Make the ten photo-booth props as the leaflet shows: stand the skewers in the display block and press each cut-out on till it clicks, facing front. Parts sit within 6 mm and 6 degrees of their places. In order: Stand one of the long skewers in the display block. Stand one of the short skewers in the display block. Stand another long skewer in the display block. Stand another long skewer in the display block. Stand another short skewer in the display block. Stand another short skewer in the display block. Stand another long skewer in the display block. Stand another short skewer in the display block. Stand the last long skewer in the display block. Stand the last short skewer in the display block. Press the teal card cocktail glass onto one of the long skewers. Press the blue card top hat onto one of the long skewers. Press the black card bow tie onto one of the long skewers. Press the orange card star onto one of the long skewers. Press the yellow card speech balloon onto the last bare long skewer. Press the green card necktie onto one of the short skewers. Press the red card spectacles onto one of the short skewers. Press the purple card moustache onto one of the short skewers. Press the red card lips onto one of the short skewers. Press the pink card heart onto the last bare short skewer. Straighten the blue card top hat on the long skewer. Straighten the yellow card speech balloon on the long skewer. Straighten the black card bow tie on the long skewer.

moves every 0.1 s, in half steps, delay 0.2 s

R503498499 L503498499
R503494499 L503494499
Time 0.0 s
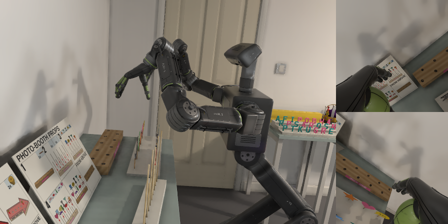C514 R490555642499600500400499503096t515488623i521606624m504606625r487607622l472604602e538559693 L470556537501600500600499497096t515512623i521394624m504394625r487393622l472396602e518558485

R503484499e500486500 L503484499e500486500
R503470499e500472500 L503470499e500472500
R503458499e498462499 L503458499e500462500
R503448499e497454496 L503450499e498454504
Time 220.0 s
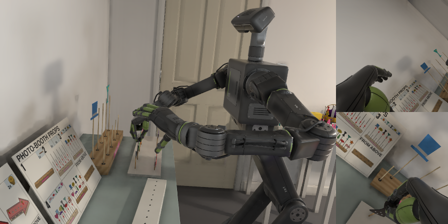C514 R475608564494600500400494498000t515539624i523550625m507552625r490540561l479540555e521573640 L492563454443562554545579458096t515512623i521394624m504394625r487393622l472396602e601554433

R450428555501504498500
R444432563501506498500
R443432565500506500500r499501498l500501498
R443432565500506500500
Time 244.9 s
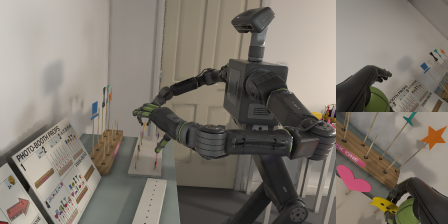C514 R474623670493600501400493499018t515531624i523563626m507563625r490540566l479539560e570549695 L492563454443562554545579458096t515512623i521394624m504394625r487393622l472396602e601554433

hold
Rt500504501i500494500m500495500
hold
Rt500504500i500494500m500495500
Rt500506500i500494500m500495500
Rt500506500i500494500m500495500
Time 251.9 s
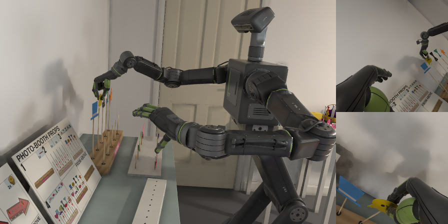C514 R425571591491600497401491505000t514541624i523552625m507554625r490543556l478542551e511548639 L492563453443562554545579458096t515512623i521394624m504394625r487393622l472396602e601554433

R502516501
R504516502
R504508502
hold
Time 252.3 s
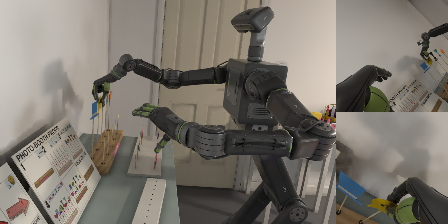C514 R425575591491600497401491505000t514541624i523552625m507554625r490543556l478542551e512550640 L492563454443562554545579458096t515512623i521394624m504394625r487393622l472396602e601554433

hold
R502500501
R501504503
R501510503
R503510504
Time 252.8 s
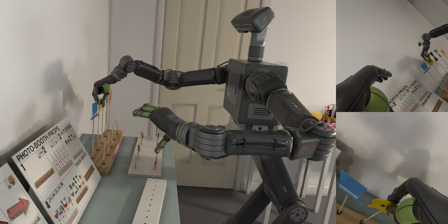C514 R425576591491600497401491505000t514541624i523552625m507554625r490543556l478542551e512551640 L492563454443562554545579458096t515512623i521394624m504394625r487393622l472396602e601554433

R503510504
R500510504
R501508503
R502498501
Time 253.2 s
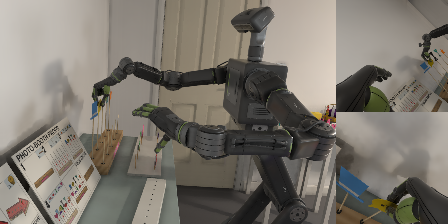C514 R425578592491599497401491505000t514541624i523552625m507554625r490543556l478542551e512552640 L492563454443562554545579458096t515512623i521394624m504394625r487393622l472396602e601554433

hold
hold
R503498504
hold
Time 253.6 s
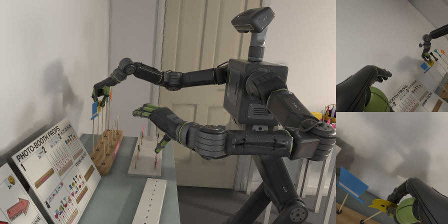C514 R425578591491600497401491505000t514541624i523552625m507554625r490543556l478542551e512552640 L492563454443562554545579458096t515512623i521394624m504394625r487393622l472396602e601554433

hold
hold
R499496502497504496500
R497494501497506494500
hold
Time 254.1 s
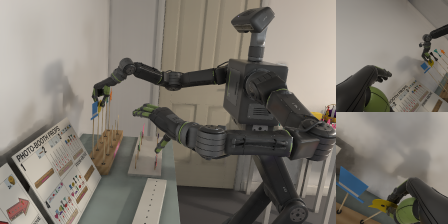C514 R425578592491600497401491505000t514541624i523552625m507554625r490543556l478542551e512552640 L492563454443562554545579458096t515512623i521394624m504394625r487393622l472396602e601554433

R502496501499500497500
R502500501498500499500
R502502501
hold
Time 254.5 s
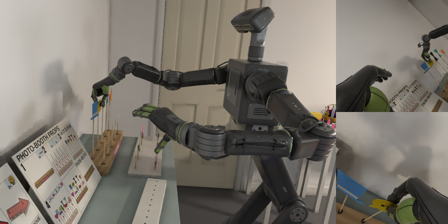C514 R424578591494600496400495508000t514541624i523552625m507554625r490543556l478542551e511551638 L492563453443562554545579458096t515512623i521394624m504394625r487393622l472396602e601554433

hold
hold
hold
R504502502
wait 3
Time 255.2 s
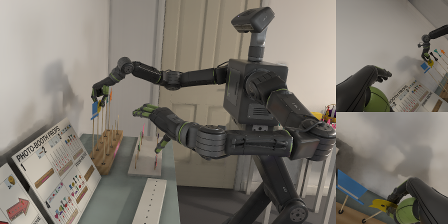C514 R424578591494600495400494508000t514541624i523552625m507554625r490543556l478542551e511551638 L492563454443562554545579458096t515512623i521394624m504394625r487393622l472396602e601554433

Rt501505498i500497499m499497499
Rt500499500i500499500m500499500
Rt500498500i500502500m500502500
Rt500496500i500504500m501505500
Rt500492500i501511500m500509500r500499502l500499501
Rt501492500i500510500r500500504l501498505
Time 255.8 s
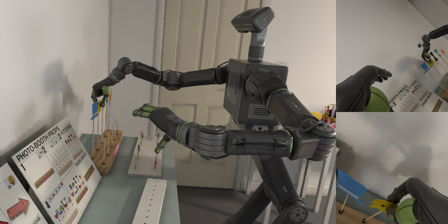C514 R424578591494600495400494508000t514539624i523552626m507554625r490543556l478542551e511551638 L492563454443562554545579458096t515512623i521394624m504394625r487393622l472396602e601554433

Rt501495500i500507500r500499504l500499503
Ri500502500r500497504l501499505
R501488503r500498504l500499504
R501470503r500499504
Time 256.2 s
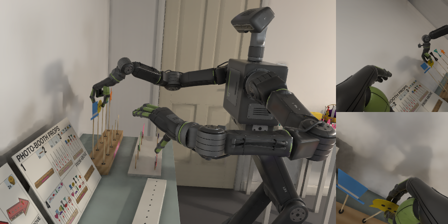C514 R424579591494600495400495508017t515531624i524563625m507563625r490543560l478540554e512552638 L492563454443562554545579458096t515512623i521394624m504394625r487393622l472396602e601554433

R504452502r500501503l500499502
R506440501r500500502
R517446502r500500502l501500501
R536468501502498501500
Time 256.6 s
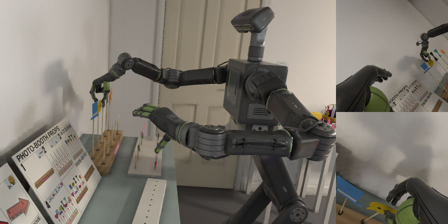C514 R424573591494600495400495508017t515531624i524563625m507563625r490541564l478539558e511549637 L492563454443562554545579458096t515512623i521394624m504394625r487393622l472396602e601554433

R555498503
R572520500501496498500
R584534500503496499500e525534547
R591544499503496499500
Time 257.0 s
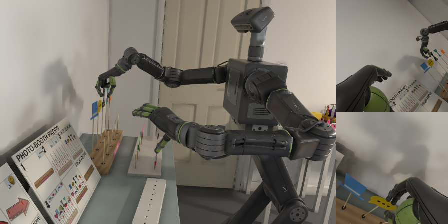C514 R433567591493600496400494507017t515531624i524563625m507563625r490541566l479539559e512548641 L492563453443562554545579458096t515512623i521394624m504394625r487393622l472396602e601554433

R593550500503496499500
R591556499503496499500
R587560499501496498500
R586562501501496498500
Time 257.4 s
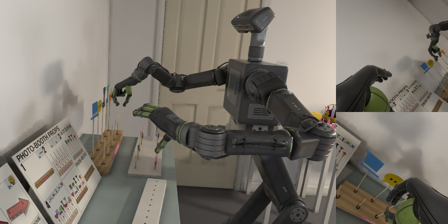C514 R453577591493600498400493504017t515531624i524563625m507563625r490541566l479539559e518557652 L492563454443562554545579458096t515512623i521394624m504394625r487393622l472396602e601554433

R580564500503496499500
R568562500503496499500e530528521
R550554500503496499500e523520517
R530540500
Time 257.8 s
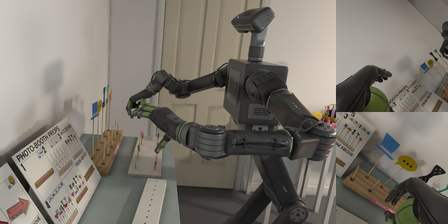C514 R470591590493600499400493501017t515531624i524563625m507563625r490541566l479539559e526566659 L492563454443562554545579458096t515512623i521394624m504394625r487393622l472396602e601554433

R515526501501498498500
hold
hold
hold
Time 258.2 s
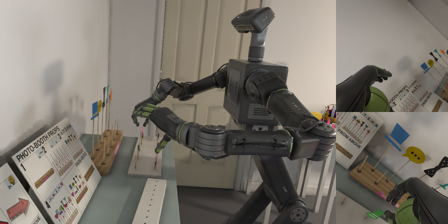C514 R475599590493600500400493499017t515531624i524563625m507563625r490541566l479539559e530570662 L492563454443562554545579458096t515512623i521394624m504394625r487393622l472396602e601554433

hold
hold
hold
R501496503
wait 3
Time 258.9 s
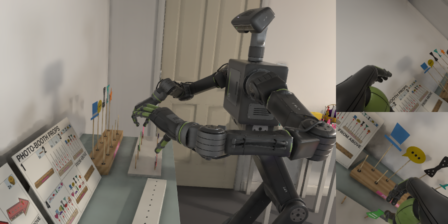C514 R475599590494600500400494499017t515531624i524563625m507563625r490541566l479539559e530570662 L492563454443562554545579458096t515512623i521394624m504394625r487393622l472396602e601554433

R503514504
R503532504498498499500
R501546503
R501552503
R503554504
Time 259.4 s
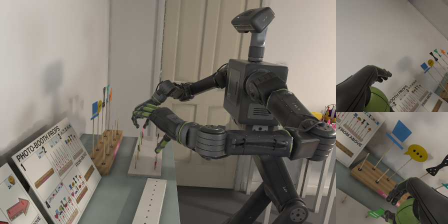C514 R475602590494600500400494498017t515531624i524563625m507563625r490541566l479539559e531571662 L492563453443562554545579458096t515512623i521394624m504394625r487393622l472396602e601554433

R504550502
R504538502
R502528501
hold
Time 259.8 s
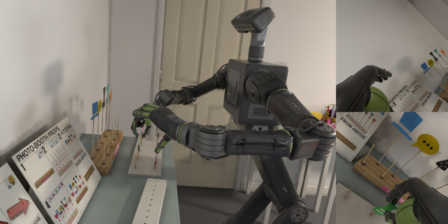C514 R475613591494600500400494498017t515531624i524563625m507563625r490541566l479539559e535576662 L492563454443562554545579458096t515512623i521394624m504394625r487393622l472396602e601554433

R501502503
hold
hold
Rt500503500i500495500m500496500
hold
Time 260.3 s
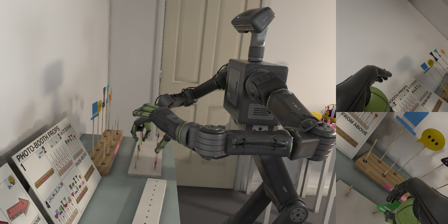C514 R475618591494600500400494498017t515531624i524563625m507563625r490541566l479539559e536577662 L492563454443562554545579458096t515512623i521394624m504394625r487393622l472396602e601554433

Rt500503501i500495500m500495500
Rt500503501i500495500m500495500
Rt500503500i500495500m500495500
Rt500505500i500494500m500495500
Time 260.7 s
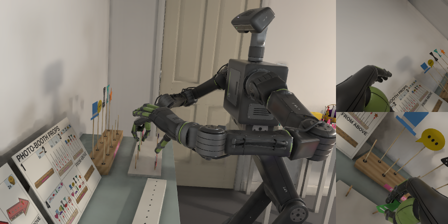C514 R475618591494600500400494498009t515534624i524558625m507558625r490541566l479539559e536577662 L492563454443562554545579458096t515512623i521394624m504394625r487393622l472396602e601554433

Rt500505500i500495500m500495500
Rt500505500i500497500m499500500
Rt500505500i499499500
Rt500504498i499496498m499497498
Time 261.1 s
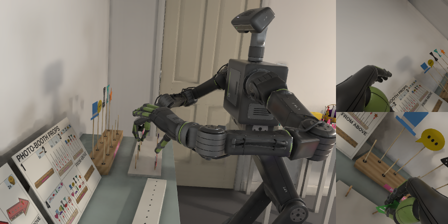C514 R475618591494600500400494498000t515538625i524553626m507553626r490541566l479539559e536577662 L492563454443562554545579458096t515512623i521394624m504394625r487393622l472396602e601554433

Rt501508496i498493497m500493497r500500497l500500498
Rt501512495i498491496m500491496
Rr500500497l501500497
R504496500i498494498m499493497r500500497
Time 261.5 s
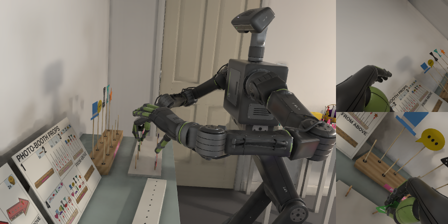C514 R475618591494600500400494498000t515540624i524552626m506554625r490541566l479539559e536577662 L492563454443562554545579458096t515512623i521394624m504394625r487393622l472396602e601554433

R504480500l501500498
R501462503r500500497l500500498e487482502
R486446509e482472504
R472440514499502502500i498493497m500494497r500500497l500500498
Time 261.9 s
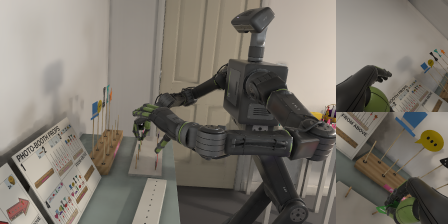C514 R475616590494600499400494498000t515540624i524551626m506552625r490540561l480539556e536577662 L492563454443562554545579458096t515512623i521394624m504394625r487393622l472396602e601554433

R454434523499504502500
R439432529499506502500r500501497l500501498
R433434532499506502500
R431434531499506502500
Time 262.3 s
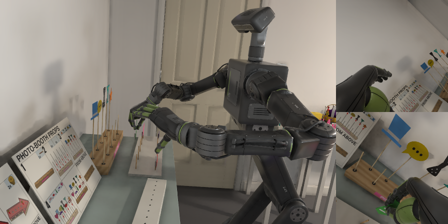C514 R467602594493600499400493500000t515540624i523551625m507552625r491540559l479539553e532571663 L492563454443562554545579458096t515512623i521394624m504394625r487393622l472396602e601554433

R430434533498506504500m499495498r499501499l500501499
R430438533
R436444531501504503500e474462486
R445448527500506504500i499494498r500501499l500501499e477464488
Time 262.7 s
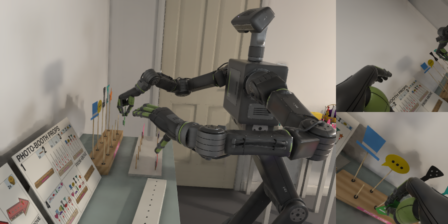C514 R452588601492600499400492505000t515540624i523551625m506552625r490542557l479541552e526563661 L492563454443562554545579458096t515512623i521394624m504394625r487393622l472396602e601554433

R460462519
R475476514
R488486509
hold
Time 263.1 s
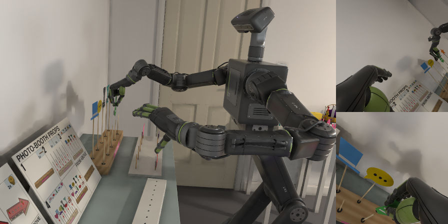C514 R441580605490600499401490507000t515540624i524551626m506552625r490542556l478542551e521556658 L492563454443562554545579458096t515512623i521394624m504394625r487393622l472396602e601554433

hold
hold
hold
R502516501501500498500
R502532501502498496500
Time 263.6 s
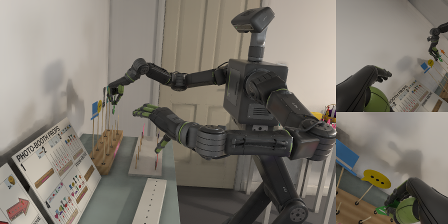C514 R439578606490599499401490507000t515540624i524551626m506552625r490543556l478542551e521556658 L492563454443562554545579458096t515512623i521394624m504394625r487393622l472396602e601554433

R502540501
R504538502501498498500
R504536500501498498500
R502526501
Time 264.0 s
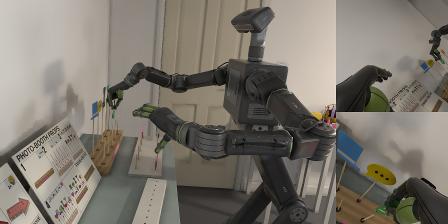C514 R439584606492600500401492506000t515540624i524551626m506552625r490543556l478542551e521558657 L492563453443562554545579458096t515512623i521394624m504394625r487393622l472396602e601554433

R502514501
hold
R504498502
hold
